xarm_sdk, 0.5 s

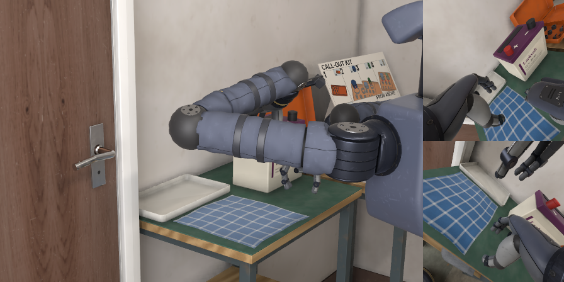R 421 33 67, -1 -1 -100, 91 41 -1, 60, tips 15 9 124, 23 84 125, 6 84 126, -10 41 66, -21 40 59. L 462 125 195, 7 1 -100, -100 3 -7, 60, tips 15 -9 124, 24 -84 125, 6 -84 125, -10 -40 66, -21 -40 59. Base. Camera -884 1220 687, 79 -55 -27, -57 -82 0
right.set_servo_cartesian([420.6, 32.5, 66.7, -179.6, 0.2, 114.2])
right.set_gripper_position(530)
right.move_thumb(15.2, 9.3, 124.1)
right.move_index(23.3, 84.0, 124.9)
right.move_middle(6.4, 84.4, 125.6)
right.move_ring(-10.1, 40.7, 65.8)
right.move_little(-21.0, 39.6, 59.1)
left.set_servo_cartesian([462.2, 124.7, 195.0, -176.3, 0.6, -91.7])
left.set_gripper_position(533)
left.move_thumb(14.5, -8.7, 124.5)
left.move_index(23.7, -83.8, 125.5)
left.move_middle(6.5, -84.0, 125.3)
left.move_ring(-9.8, -40.4, 66.2)
left.move_little(-21.1, -39.5, 59.4)
base.move(0.0, 0.0, 0.0)

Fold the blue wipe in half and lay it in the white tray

right.set_servo_cartesian([441.8, 54.1, 61.8, -179.6, 0.2, 114.2])
right.set_gripper_position(529)
right.move_thumb(15.3, 9.4, 124.4)
right.move_middle(6.3, 84.6, 125.6)
right.move_little(-21.5, 39.6, 58.5)
left.set_servo_cartesian([443.1, 232.0, 130.5, -178.5, 0.4, -84.8])
left.move_thumb(14.6, -8.8, 124.5)
left.move_index(23.6, -84.0, 125.5)
left.move_middle(6.4, -84.5, 125.3)
left.move_little(-20.8, -39.5, 59.5)
base.move(0.1, 0.0, 0.0)
